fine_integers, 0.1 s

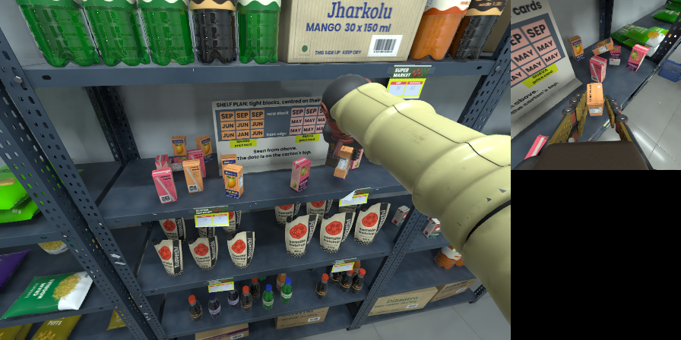R 546 -178 120, 53 -48 -69, -67 -74 0, 35. Base. Head -10 32. Camera 62 175 400, 83 -15 -53, -17 -98 0
54573,-17799,11981,24815,-9540,10544,3536,0,0,0,-1744,5588

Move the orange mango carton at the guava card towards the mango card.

54587,-17708,12345,24866,-9462,10566,0,-18,0,0,-1755,5612
